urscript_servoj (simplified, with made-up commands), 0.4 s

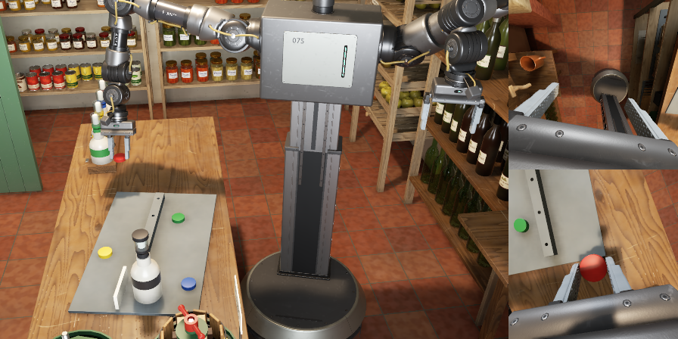R joints 20 109 -98 108 7 4 81, 180 -654 162, 34 5 -94, 12 -99 0, 42. L joints -31 137 47 119 -72 36 156, 430 343 504, 0 0 -100, 0 -100 0, 110. Torso joints 887. Base. Camera 1719 37 1187, -82 -12 -55, -15 99 1
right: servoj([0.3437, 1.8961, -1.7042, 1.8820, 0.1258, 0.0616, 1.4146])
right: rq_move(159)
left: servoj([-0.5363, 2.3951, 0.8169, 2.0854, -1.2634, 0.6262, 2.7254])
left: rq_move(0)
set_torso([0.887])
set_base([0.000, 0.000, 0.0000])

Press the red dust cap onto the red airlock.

right: servoj([0.3703, 1.9713, -1.8243, 1.9279, 0.2103, -0.0076, 1.6584])
right: rq_move(189)
